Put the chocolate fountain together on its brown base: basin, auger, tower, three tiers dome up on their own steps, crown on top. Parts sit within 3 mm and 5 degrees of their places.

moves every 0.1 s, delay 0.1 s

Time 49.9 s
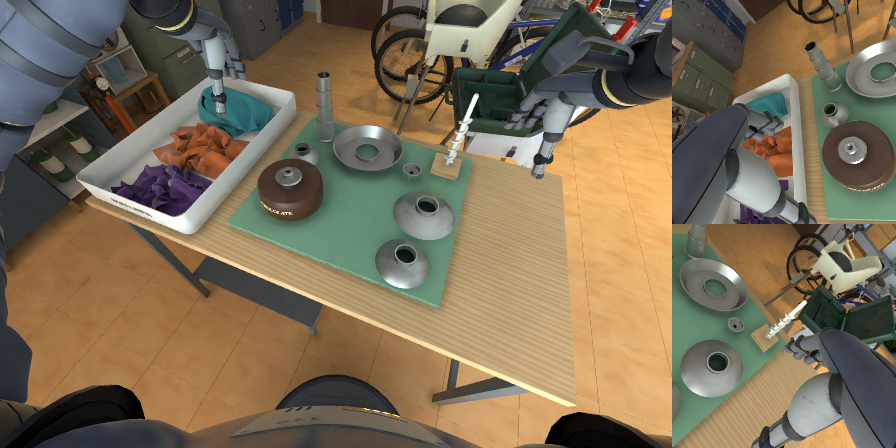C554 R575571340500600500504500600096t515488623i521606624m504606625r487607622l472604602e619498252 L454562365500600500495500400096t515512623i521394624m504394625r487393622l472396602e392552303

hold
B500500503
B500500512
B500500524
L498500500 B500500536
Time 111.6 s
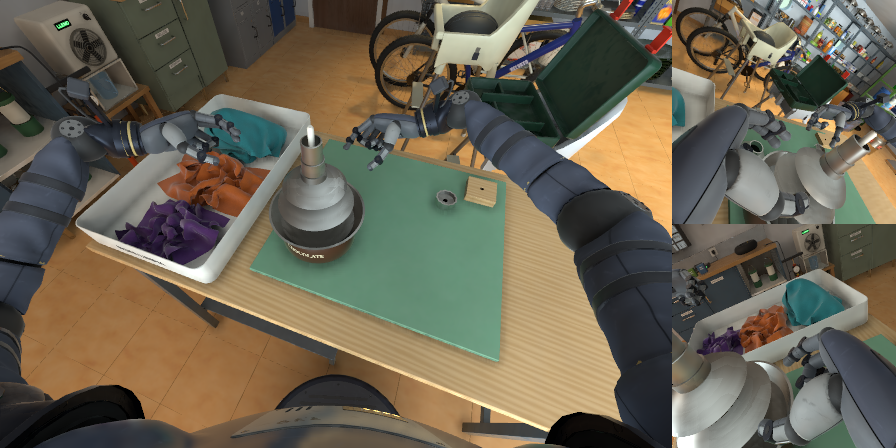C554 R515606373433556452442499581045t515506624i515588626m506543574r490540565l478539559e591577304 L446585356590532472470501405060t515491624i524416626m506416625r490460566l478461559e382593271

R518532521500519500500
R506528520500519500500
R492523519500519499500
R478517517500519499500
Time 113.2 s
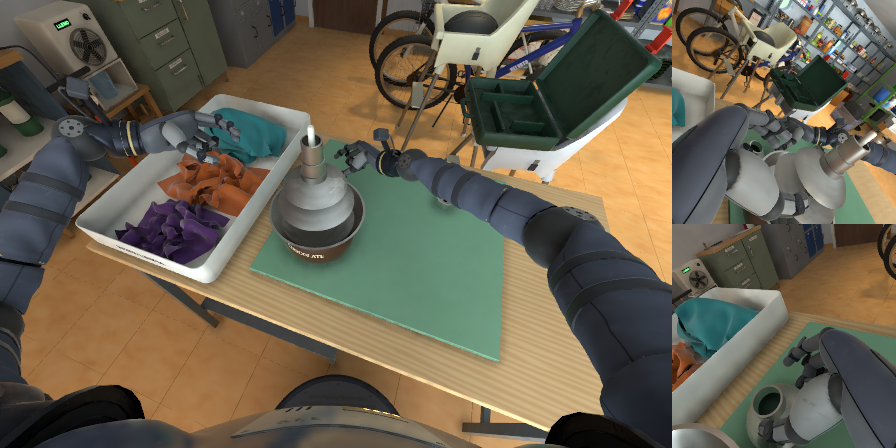C554 R500633394418557501501500600045t515506624i515588626m506543574r490540565l478539559e581585304 L446585356590532472470501405060t515491624i524416626m506416625r490460566l478461559e382593271

R486518500t500505500i500496500m500501500
R487516500t501513499i501488499m500500498r500500498l501501498
R490513500t500504500i500496500m500499500r500501500l501500500
R495508500t500497500i500503500
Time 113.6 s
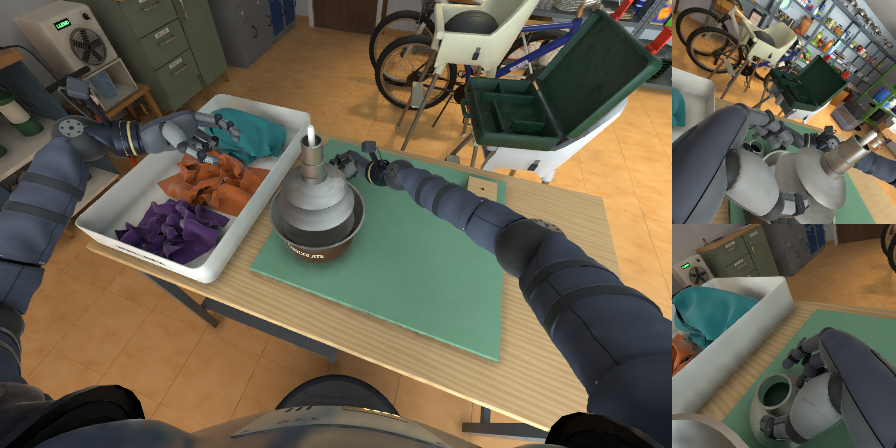C554 R494641394418557500501500600030t515516624i516578625m506544573r490540565l479539558e571592303 L446585356590532472470501405060t515491624i524416626m506416625r490460566l478461559e382593271

Ri499508500r500500501
hold
hold
hold
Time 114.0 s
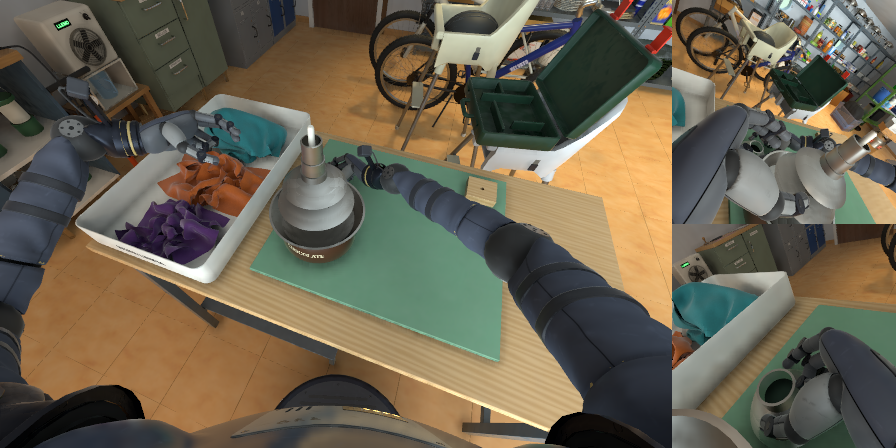C554 R493643394418557501501500600039t515510624i515585625m506543574r490540566l479539559e570593303 L446585356590532472470501405060t515491624i524416626m506416625r490460566l478461559e382593271

hold
Rt500506500i500495500
hold
Ri500495500
Rt500504500i500495500
Ri500495500
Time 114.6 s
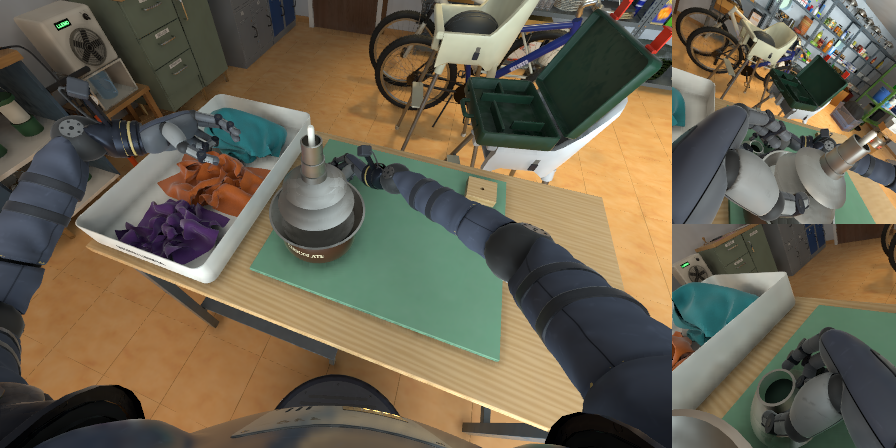C554 R493643394418557501501500600031t515515624i515580625m506543574r490540566l479539559e570593303 L446585356590532472470501405060t515491624i524416626m506416625r490460566l478461559e382593271

Rt500503500i500495500
Rt500504500i500498500
Rt501503500i501496500
Rt501511498i501488498m500501498r500500498l500501499
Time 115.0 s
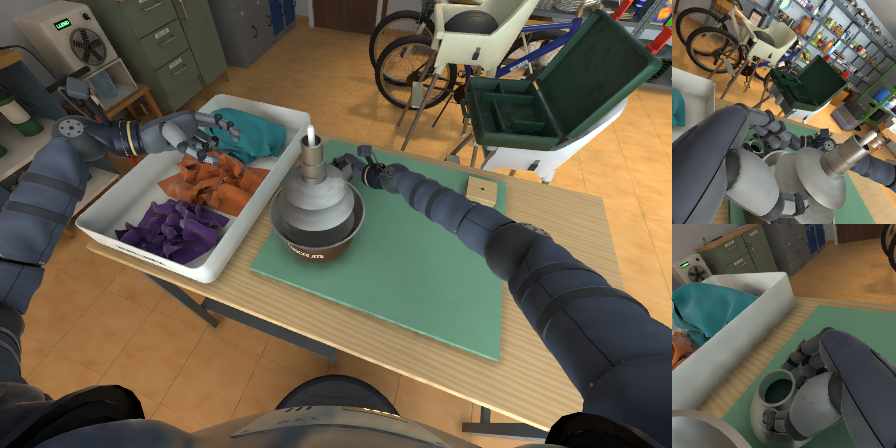C554 R493643394418557501501500600027t515517625i515577626m506543574r490540566l479539559e570593303 L446585356590532472470501405060t515491624i524416626m506416625r490460566l478461559e382593271

Rt501518496i502480496m500500497r500500497l500500497
R501494502t502521495i503478495m500500497
R502484504t502523495i503477495m500500497r500500497l501500497
R505471509m500500497r500500497
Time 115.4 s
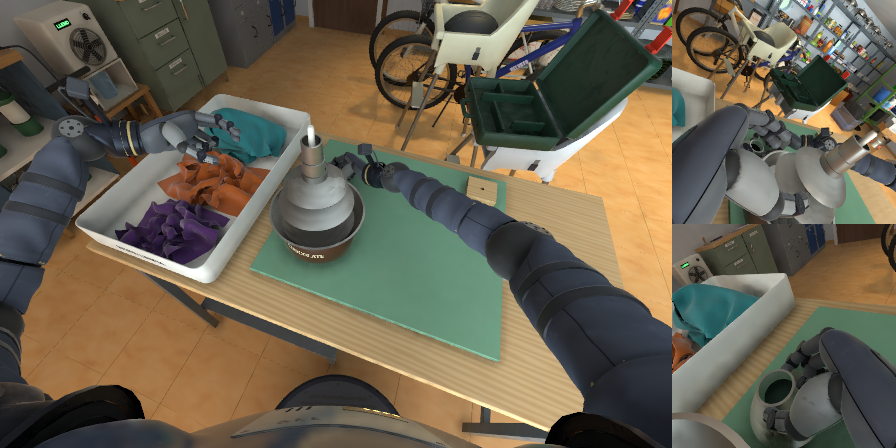C554 R493640394418557501501500600025t515519624i515574625m506543570r490540563l479539556e572591304 L446585356590532472470501405060t515491624i524416626m506416625r490460566l478461559e382593271

R508460513m500500497l501501498
R508452512m500500497r500500497l500500498e516465513
R504449506500499500500
R502448500500498500500m500500497r500501497l500500498
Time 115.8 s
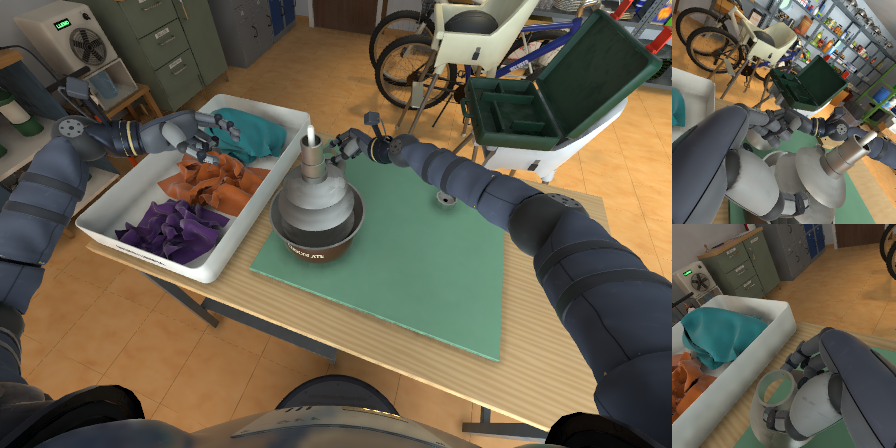C554 R496620399418557500500500600025t515519624i515574626m506544567r491540559l479539554e578577309 L446585356590532472470501405060t515491624i524416626m506416625r490460566l478461559e382593271

R500447497500496500500
R500447497500495500500e512469504
R499447496500495500500m500501498r499501499l500501499
R500447496500495500500
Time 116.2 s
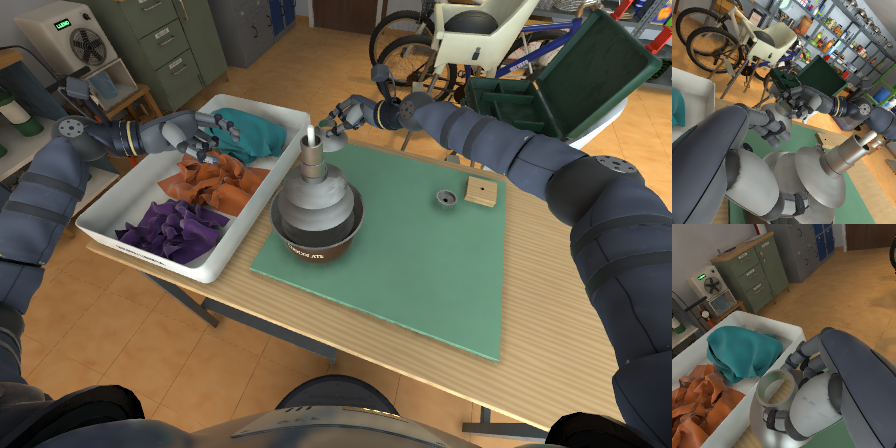C554 R496600398418557496495500600025t515519624i515574626m506543565r491541558l479540552e583567310 L446585356590532472470501405060t515491624i524416626m506416625r490460566l478461559e382593271

R499448495500495500500
R499448493500495500500m500501499r500501499l500501499
R499449490500494500500e505474500
R498451484500493500500
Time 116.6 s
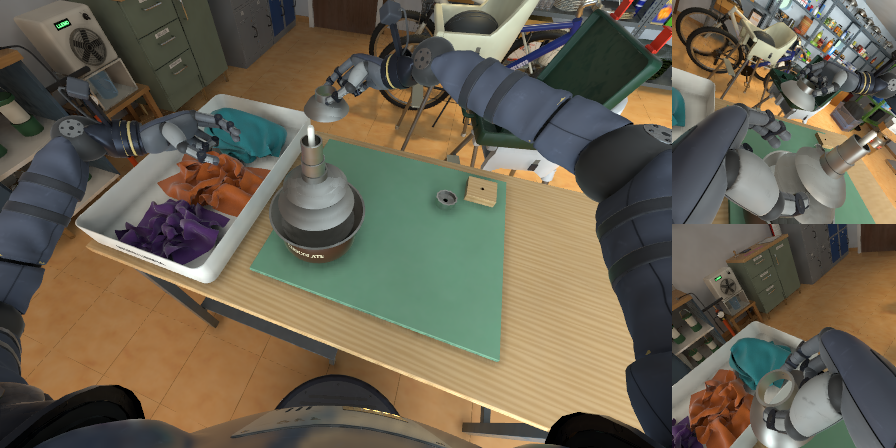C554 R496575394419557489487500599026t515519624i515574626m506545563r490542556l478541551e586553311 L446585356590532472470501405060t515491624i524416626m506416625r490460566l478461559e382593271

R497455477500492500500
R496462468500492501500
R495471459500492501500
R495483453500492500500e523489488
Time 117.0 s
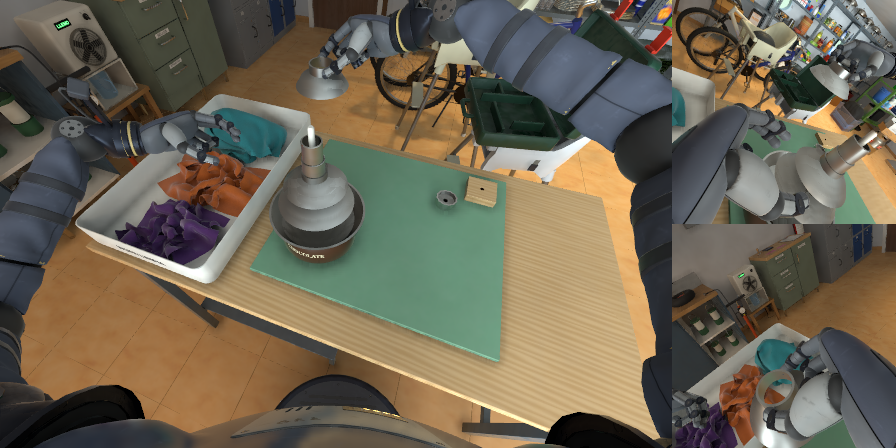C554 R494560383420557481477500597026t515519624i515574626m506545563r490542556l478541551e590547309 L446585356590532472470501405060t515491624i524416626m506416625r490460566l478461559e382593271

R494493451500492500500e522492488
R493498451500493500500e521494487
R493501452499493500500e518495488
R495502461499494500500
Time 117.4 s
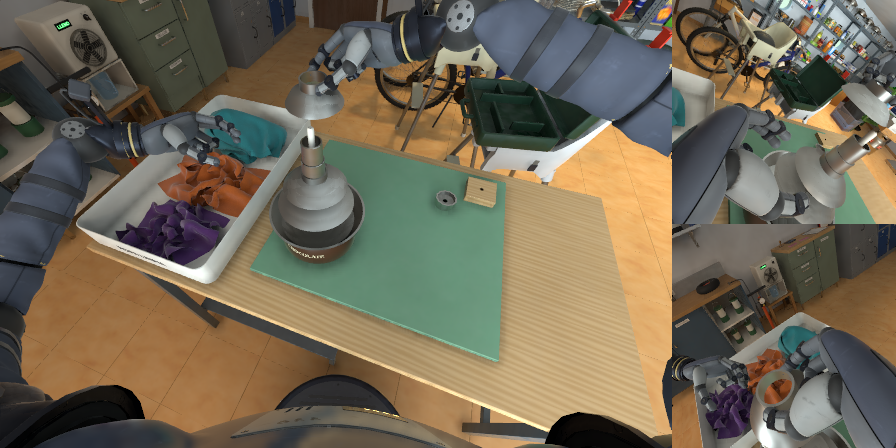C554 R492557361423557473467500594026t515519624i515574626m506545562r490542556l478541551e600543304 L446586356590532472470501405060t515491624i524416626m506416625r490460566l478461559e382593271

R497505475500496500500
R499506487
R499504495
R499501499500499500500
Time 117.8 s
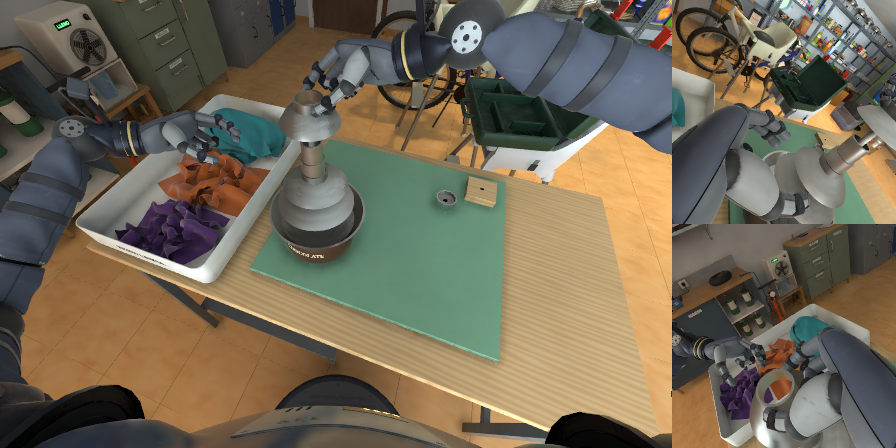C554 R490559351424557469462500593026t515519624i515574626m506545562r490542556l478541551e604542301 L446585356590532472470501405060t515491624i524416626m506416625r490460566l478461559e382593271

hold
hold
R500509501499500501500
R500519502
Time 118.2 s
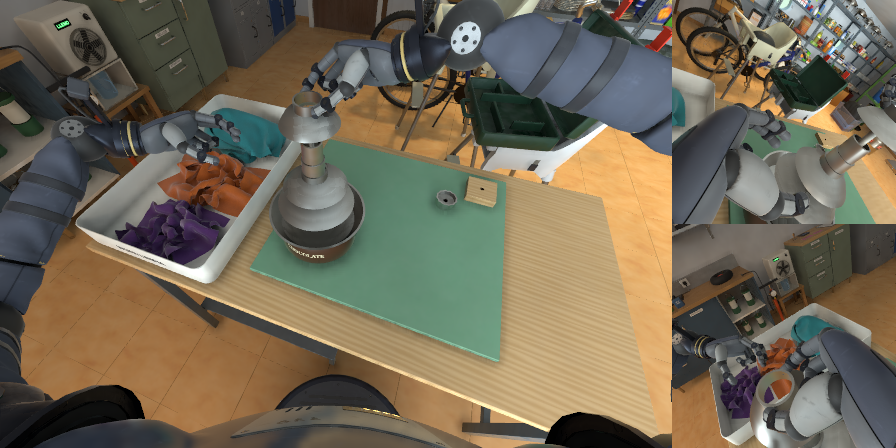C554 R490559351424557469462500592026t515519624i515574626m506545562r490542556l478541551e604542301 L446585356590532472470501405060t515491624i524416626m506416625r490460566l478461559e382593271

R501528502
R501532501
R500529500
R500522499
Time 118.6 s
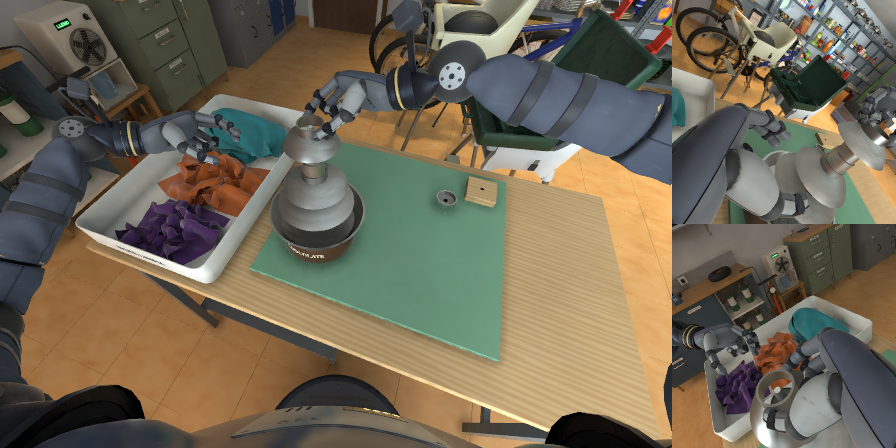C554 R490573352424557468462500592026t515519624i515574626m506545562r490542556l478541551e604551301 L446585356590532472470501405060t515491624i524416626m506416625r490460566l478461559e382593271

R500521499e501508499
R500523500e499510500
R500521500e499510500
R500517500e499508500
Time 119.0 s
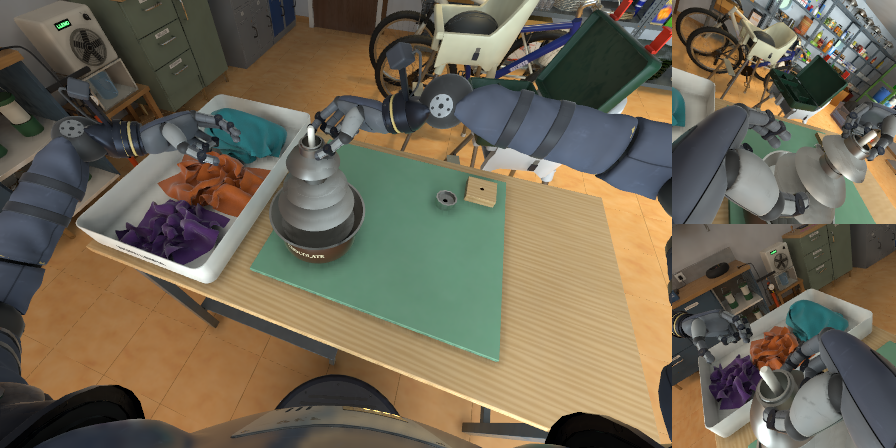C554 R490581352424557468462500592026t515519624i515574626m506545562r490542556l478541551e604554301 L446585356590532472470501405060t515491624i524416626m506416625r490460566l478461559e382593271

R500509500
hold
hold
Rt501512498i501489498
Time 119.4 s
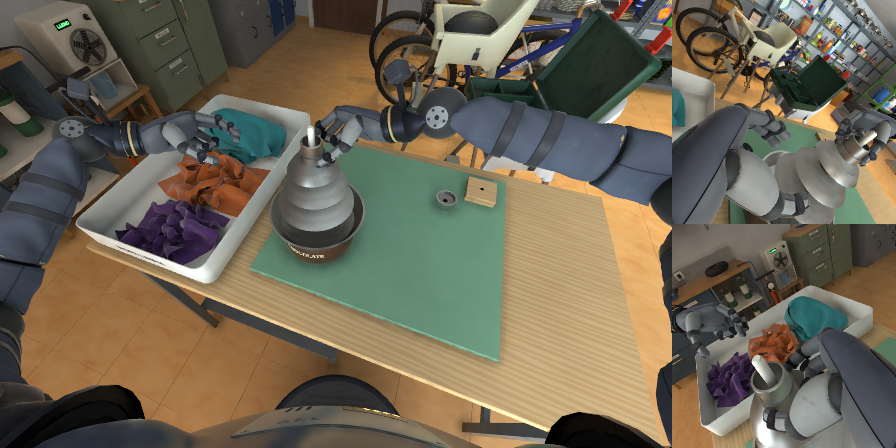C554 R490585352424557468462500592026t515519624i515574626m506545562r490542556l478541551e604556301 L446585356590532472470501405060t515491624i524416626m506416625r490460566l478461559e382593271

Rt501500500i500499500
Rt500498500i500501500
Rt500497500i500503500
Rt500497500i500504500
Rt500493500i500508500m500499503r500499502l500499501
Rt500490500i500511500m500499506r500497503l501497503
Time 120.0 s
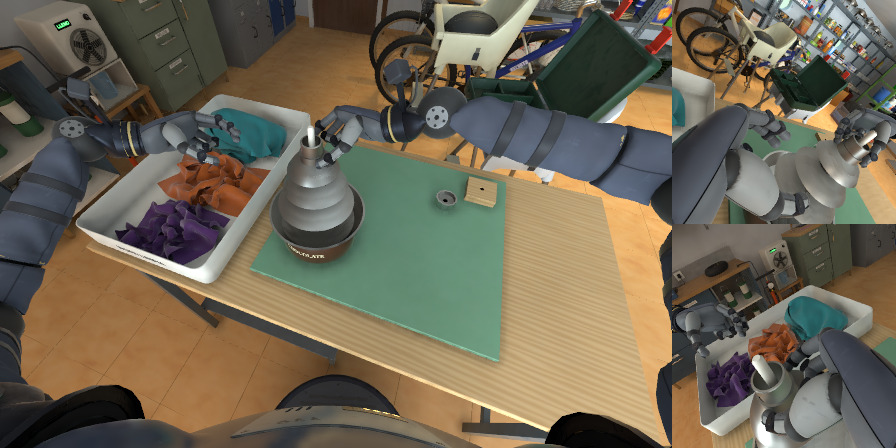C554 R490585352424557468462500592031t515515624i515577626m506545562r490542556l478541551e604556301 L446585356590532472470501405060t515491624i524416626m506416625r490460566l478461559e382593271

Rr500499506l500498505
Rm500500506r500499504
Rm500500506r500500503l500500502
R505497502m500499505r500500502l501500502
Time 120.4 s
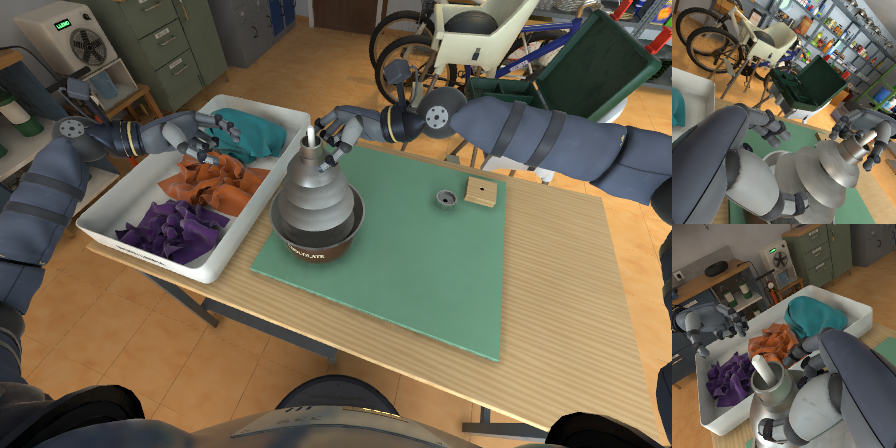C554 R490585352424557468462500592045t515506624i515588626m506544570r490540562l478539556e604556301 L446585356590532472470501405060t515491624i524416626m506416625r490460566l478461559e382593271

R513491505r500500502
R521486508r500500502
R526483510r500500502l500500502
R529489509500502499500r500500502
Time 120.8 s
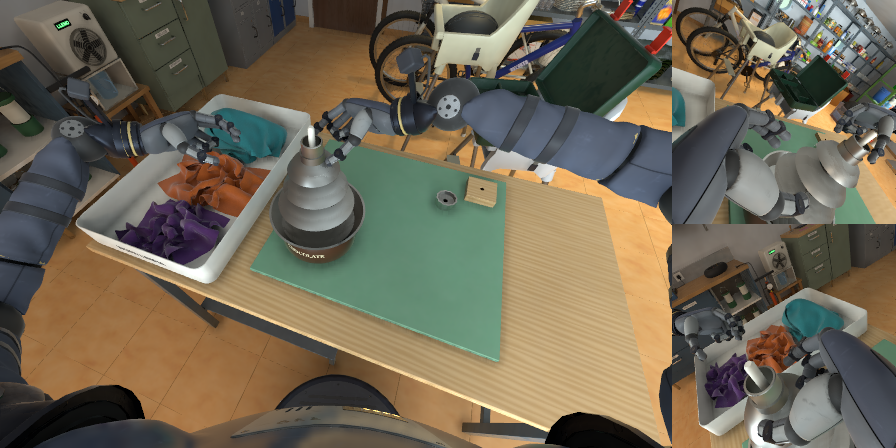C554 R497580355424557468462500592045t515505624i515588626m506543574r490540564l479539557e608556299 L446585356590532472470501405060t515491624i524416626m506416625r490460566l478461559e382593271

R531501508500506498500
R534512506499510497500l500500501e520492483
R540521505499513495500 Le498498499
R543526506500515495500
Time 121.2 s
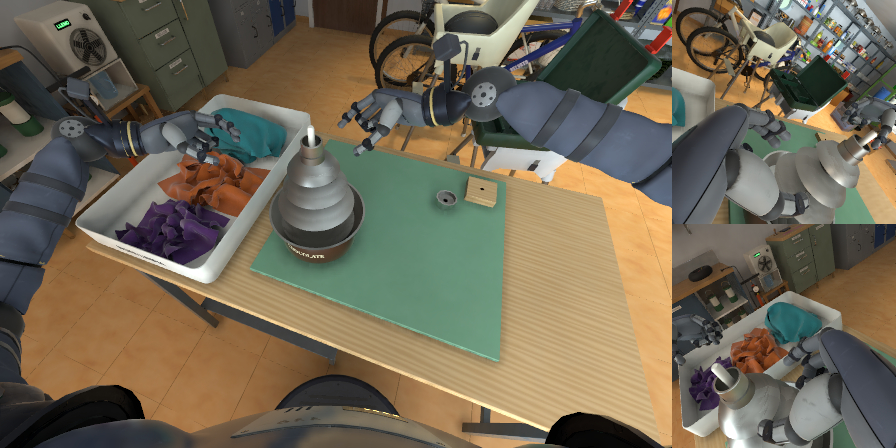C554 R509581358423559475470502595045t515505624i515588626m506543574r490540566l478539559e614554294 L446585356590532472470501405060t515491624i524416626m506416625r490460566l478461559e382593271

R544528505500515495500
R544529505499515494500
R544527506499516494500
R543528506499516494500
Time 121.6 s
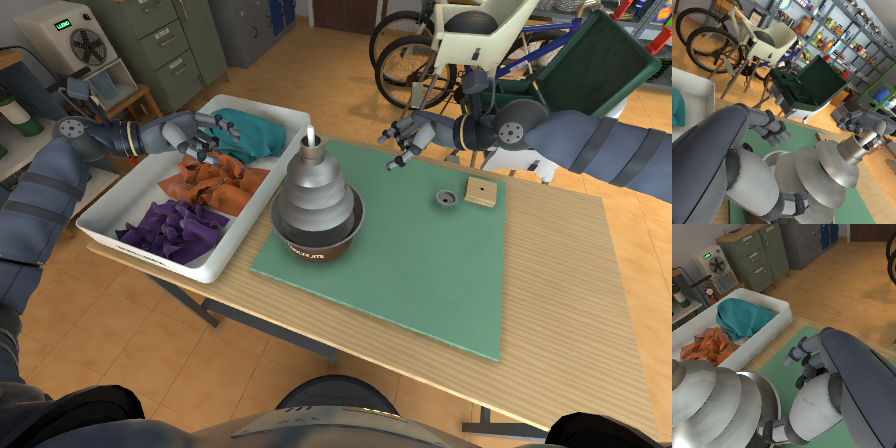C554 R530595362425566494495504600045t515505624i515588626m506543574r490540566l478539559e624552282 L446585356590532472470501405060t515491624i524416626m506416625r490460566l478461559e381592271

R543528506499516494500
R543528506499516493500
R543528506499516493500
R543528506500516494500
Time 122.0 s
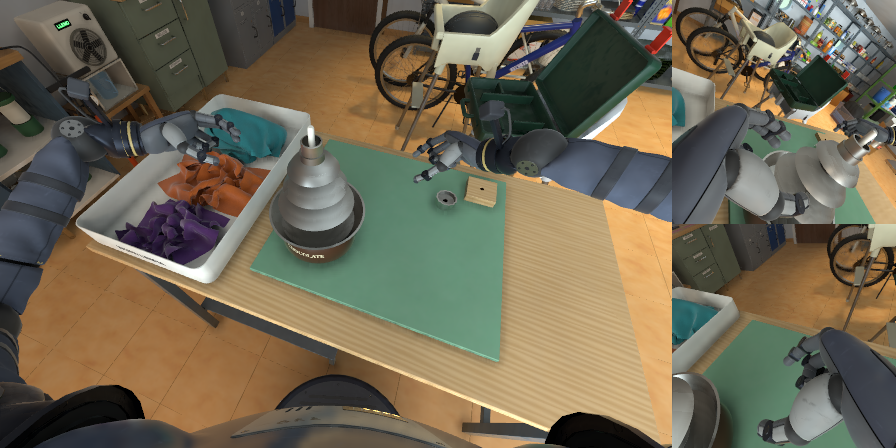C554 R549607365432572510520505598045t515505624i515588626m506543574r490540566l478539559e628556275 L446585356590532472470501405060t515491624i524416626m506416625r490460566l478461559e381592271

R543527506500516494500
R543527506499516494500
R543528507499516494500e502510493
R540529507500515494500e500509497
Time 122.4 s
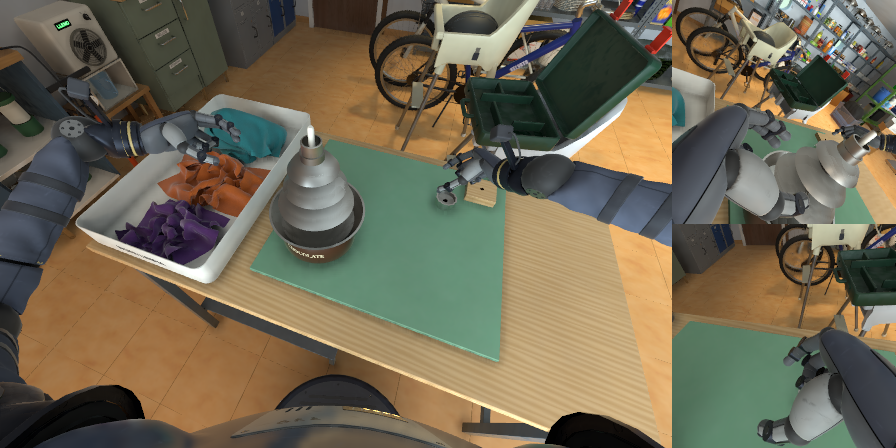C554 R569619368442578525543503590045t515505624i515588626m506543574r490540566l478539559e630561270 L446585356590532472470501405060t515491624i524416626m506416625r490460566l478461559e381592271

R534530507500514495500
R523528507500510496500
R510524507500506498500
R501516505
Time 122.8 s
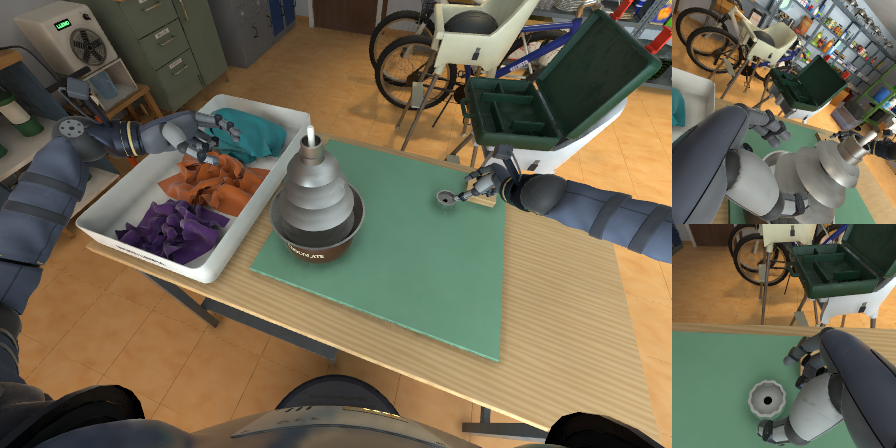C554 R582632372453581534558500581045t515505624i515588626m506543574r490540566l478539559e628566271 L446585356590532472470501405060t515491624i524416626m506416625r490460566l478461559e381592271

R499507502
hold
hold
R497507502499500499500
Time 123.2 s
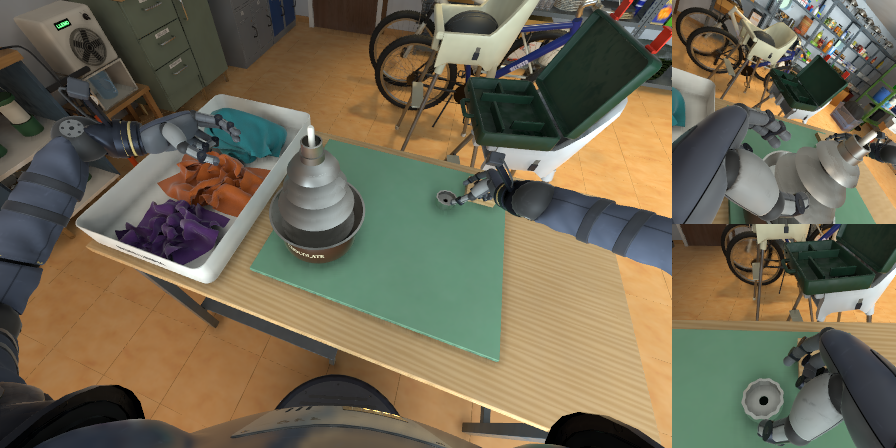C554 R582635373453581534559500581045t515505624i515588626m506543574r490540566l478539559e628567271 L446585356590532472470501405060t515491624i524416626m506416625r490460566l478461559e381592271

R494515505
R492519506
R492519506500501500500
R493516505
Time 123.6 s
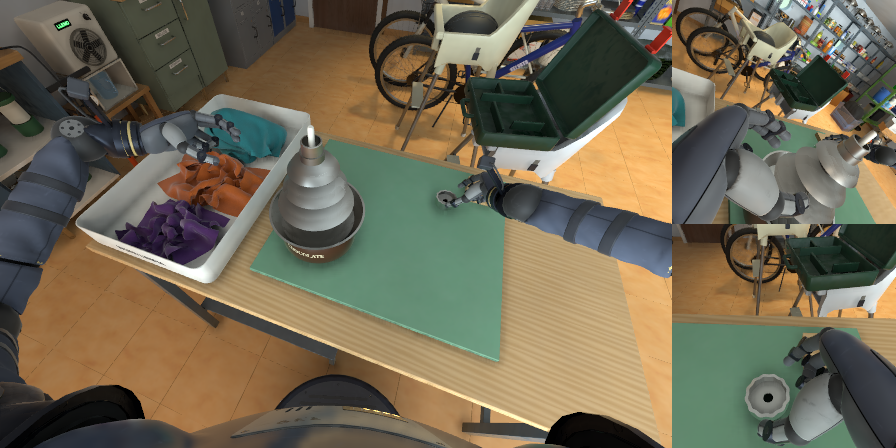C554 R580640374454582534559500581045t515505624i515588626m506543574r490540566l478539559e625571274 L446585356590532472470501405060t515491624i524416626m506416625r490460566l478461559e381592271

R494513504
R497507502
hold
hold
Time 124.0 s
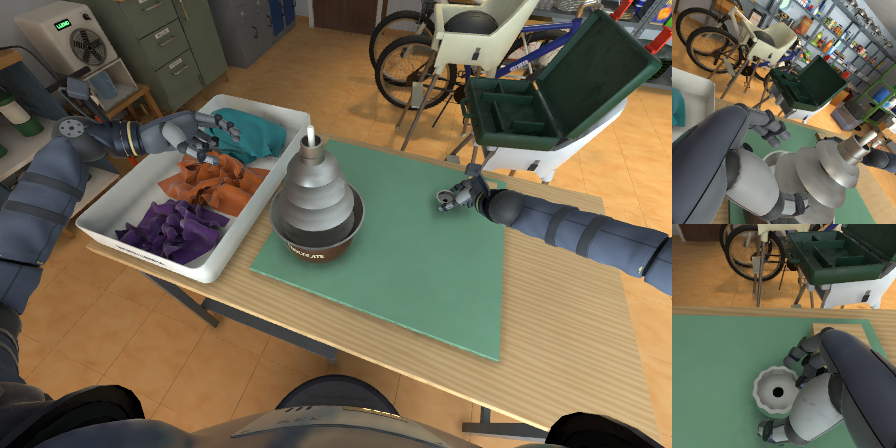C554 R577646376454582534560500580045t515505624i515588626m506543574r490540566l478539559e622575277 L446585356590532472470501405060t515491624i524416626m506416625r490460566l478461559e381592271

hold
hold
Rt500505500i500496500
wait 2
Rt500504500i500496500
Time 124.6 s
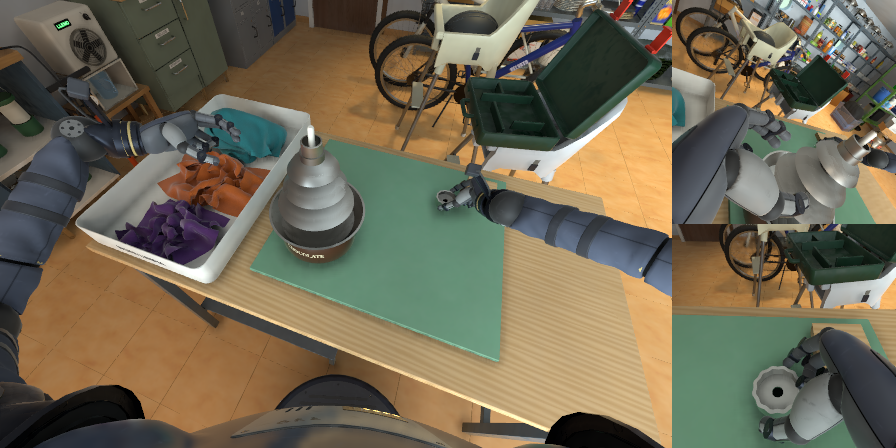C554 R577646376454582534560500580039t515510624i515585626m506543574r490540566l478539559e622575277 L446585356590532472470501405060t515491624i524416626m506416625r490460566l478461559e381592271

Rt500504500i500496500
Ri500496500
Rt500503500i500496500
Rt500499500i500495500
Rt500503500i500496500
Rt501509499i501492499m500500498r500500498l501501498
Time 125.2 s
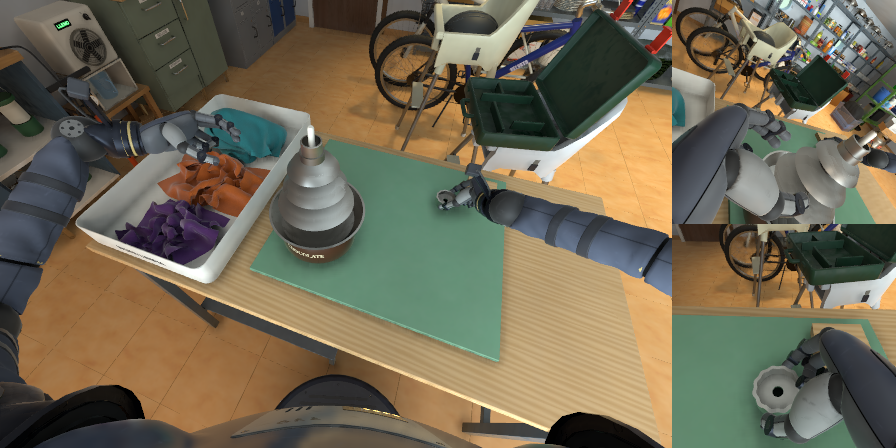C554 R577646376454582534560500580035t515511624i515579626m506543574r490540566l478539559e622575277 L446585356590532472470501405060t515491624i524416626m506416625r490460566l478461559e381592271

R499500500t501516498i501488498m500500497r500500497
Ri502487498m500500497l501501497
R499493500t501516498i502485498m500500497r500500497
R499481500m500500497r500500497l500500498e505487499
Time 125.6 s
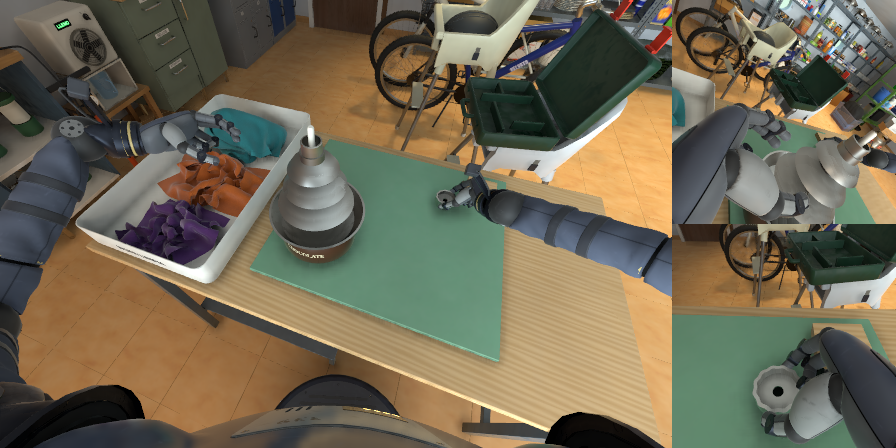C554 R577645376454582534560500580032t515514624i516579625m506543570r490540563l479540557e623574277 L446585356590532472470501405060t515491624i524416626m506416625r490460566l478461559e381592271

R493468498500498500500m500500497l500500498e507481499
R483460495500496500500m500500497r500500497l500500498e507480499
R473458492500494500500e506481499
R467459490500493500500m500500497r500501497l500501498e502484503
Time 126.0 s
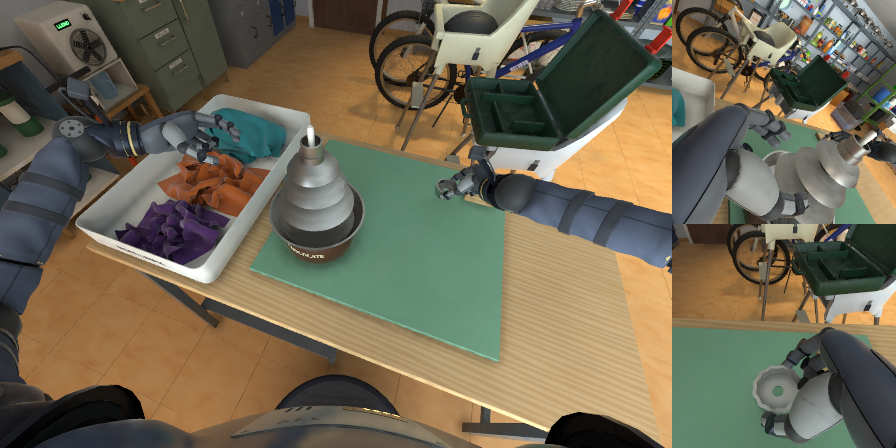C554 R572631375453582533557500582032t515514624i516579625m506543567r490540560l479540554e625568276 L446585356590532472470501405060t515491624i524416626m506416625r490460566l478461559e381592271

R463460490500493500500e500486505
R462461490500492500500e498485508
R462461490500492500500m500501498r499501498l500501498
R462461490499492500500
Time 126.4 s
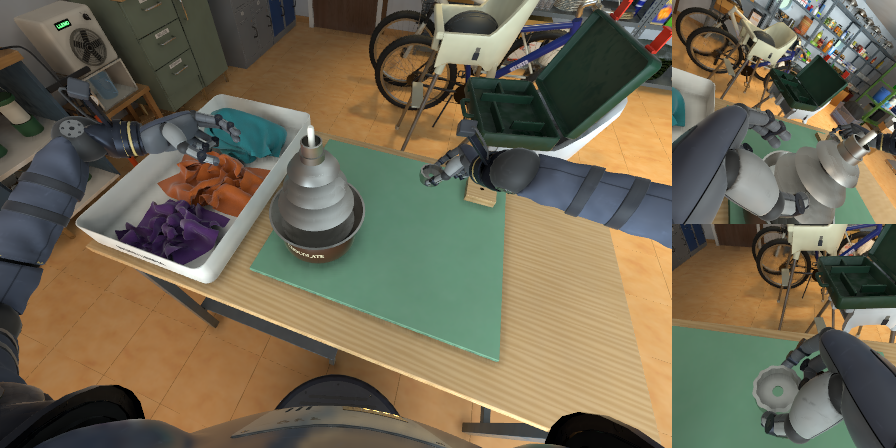C554 R554612369450582527546500589032t515514624i516579625m506544564r490541557l478541552e625560279 L446585356590532472470501405060t515491624i524416626m506416625r490460566l478461559e381592271

R462461490500492500500
R462461490500492500500m500501499r500502499
R462461490500492501500
R462461490500492501500e489481516
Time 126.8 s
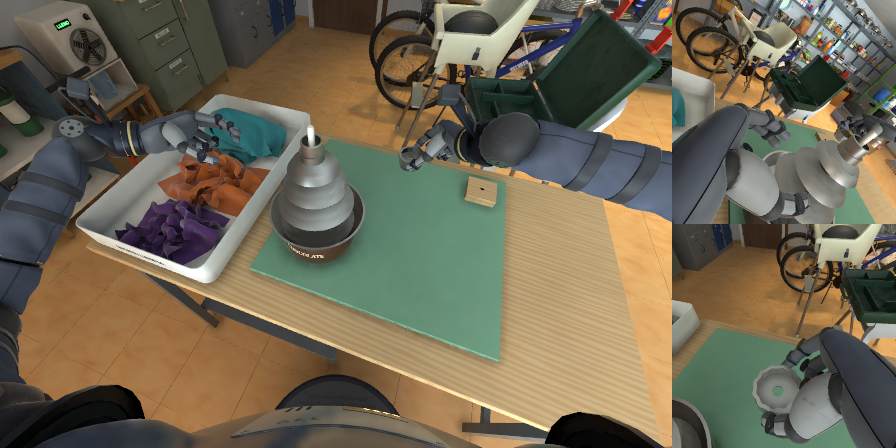C554 R539597365447582521537500593033t515514624i516579625m506545563r490542556l478542551e622556284 L446585356590532472470501405060t515491624i524416626m506416625r490460566l478461559e381592271

R462461490500492500500
R462461490500492500500
R462461490500492500500
R462462490500491500500
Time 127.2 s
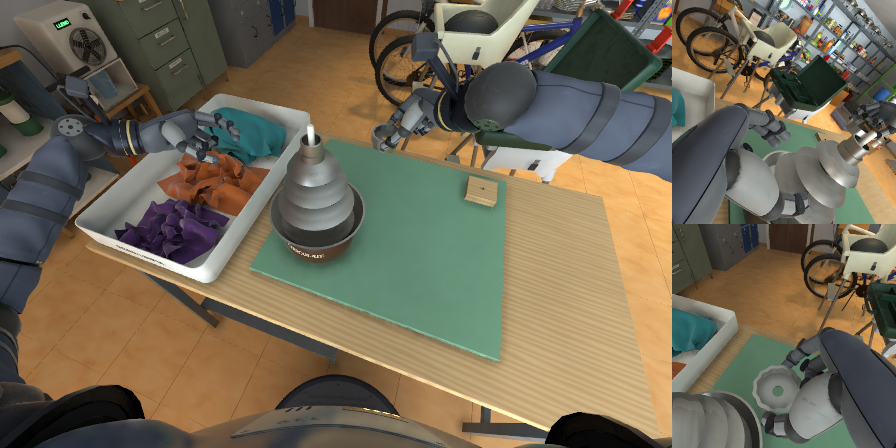C554 R521578360445582514524500597033t515514624i516579625m506545563r490543555l478542551e614546293 L446585356590532472470501405060t515491624i524416626m506416625r490460566l478461559e381592271

R460463490500490500500e478479518
R459465489500488500500e477480517
R461470490500486500500t502515498i500485498e477483515
R465478492500485501500
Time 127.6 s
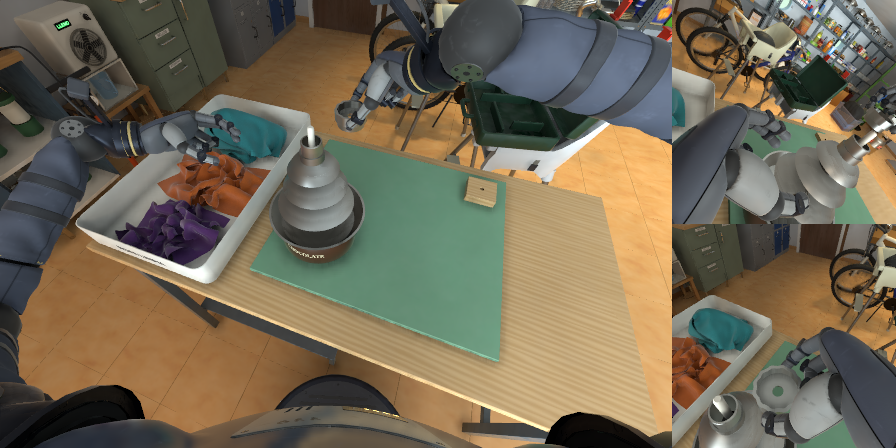C554 R503563355443582504506500600033t515514624i516579625m506545563r490543555l478542551e604538301 L446585356590532472470501405060t515491624i524416626m506416625r490460566l478461559e382592271

R470487493500484501500
R475495494500483500500
R481501496500486500500
R488506497500491501500
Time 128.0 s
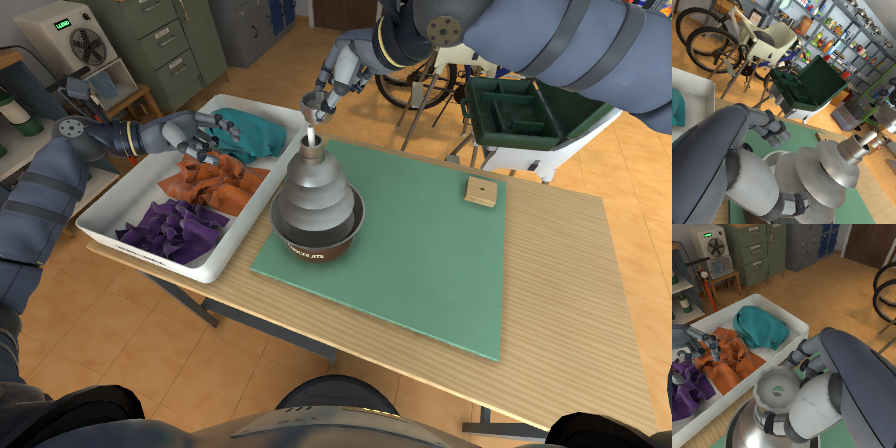C554 R492560352444582491485500599033t516514624i514579625m506545563r490543555l478542551e599537304 L446585356590532472470501405060t515491624i524416626m506416625r490460566l478461559e381592271

R494506498500495501500
R498503499
hold
R500500500
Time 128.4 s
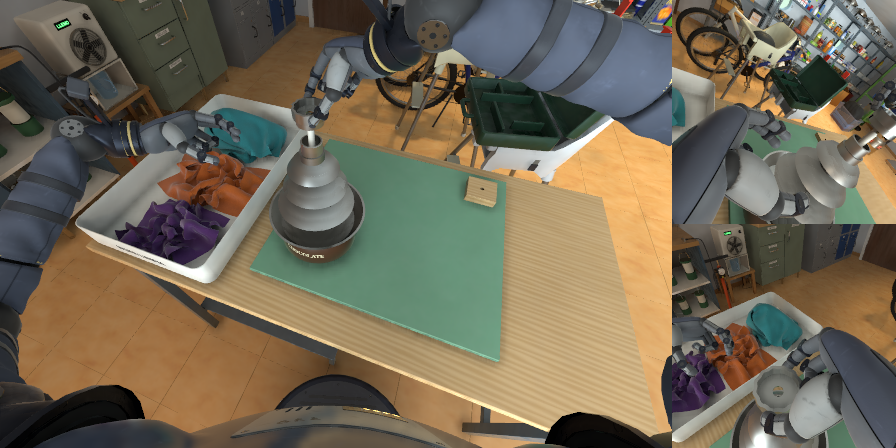C554 R490562351444582488478500598033t516514624i514579625m506545563r490543555l478542551e597539305 L446585356590532472470501405060t515491624i524416626m506416625r490460566l478461559e381592271

hold
R500505500
R500513500501500500500
R500517500
R500516499e503505499
